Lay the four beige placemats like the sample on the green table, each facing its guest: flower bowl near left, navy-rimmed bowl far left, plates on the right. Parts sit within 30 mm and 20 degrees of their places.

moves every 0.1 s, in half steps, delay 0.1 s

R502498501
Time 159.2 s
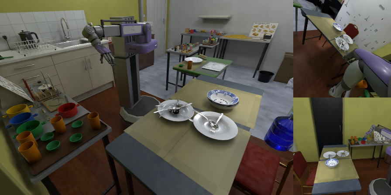C533 R428584502500600500589500455093t515490622i521603619m504605623r487605619l472601598e415535533

R510498506
R521498511500502502500
R543496525499502504500
R565494540499504506500
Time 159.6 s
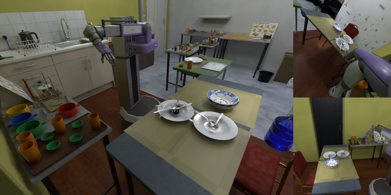C533 R431584504499600500589501454093t515490622i521603619m504605623r487605619l472601598e419535535

R585492554498504509500
R601490560498504511500
R610490556500504510500
R613490543504502507500
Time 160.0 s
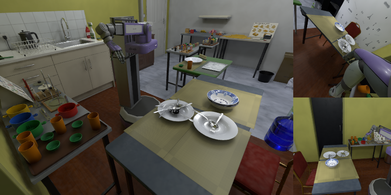C533 R449582515492600500587507451093t515490622i521603619m504605623r487605619l472601598e439533548

R614490522505500505500
R616490503507498504500
R620490494511498504500
R622490494513496503500
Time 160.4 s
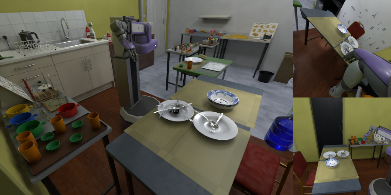C533 R472580517488599505587513452093t515490622i521603619m504605623r487605619l472601598e459531549

R622490504515494503500
R623492516517494502500
R621492527519494502500
R619494533519494502500
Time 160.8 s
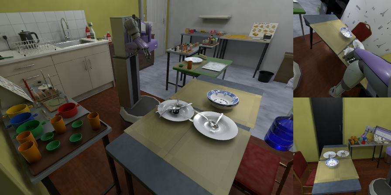C533 R493579519485598514588519457093t515490622i521603619m504605623r487605619l472601598e474529545

R618492538519492502500
R619494542517494502500
R619492542515496503500
R617494544511496504500
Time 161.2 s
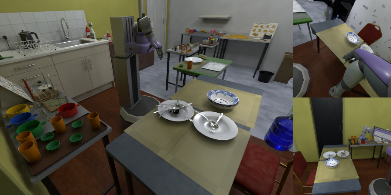C533 R519577527481595526589527464093t515490622i521603619m504605623r487605619l472601598e499527546

R614494545509498504500
R612494549509498504500
R611494554509498502500
R609494560509498502500
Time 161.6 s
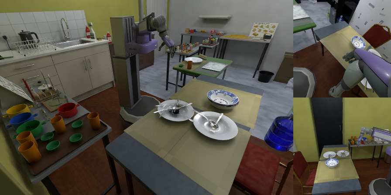C533 R542576537477592531589533467093t515490622i521603619m504605623r487605619l472601598e519526550

R606494565507500502500
R603494570507500502500
R598494575509498502500
R593494579509498502500
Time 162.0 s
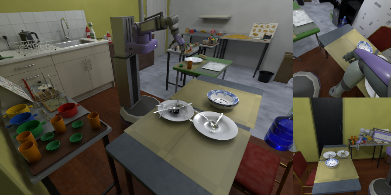C533 R560575548475591534588536469093t515490622i521603619m504605623r487605619l472601598e532526557

R588494584509498504500
R583494589509500504500
R579492596509498504500
R572492602509498502500
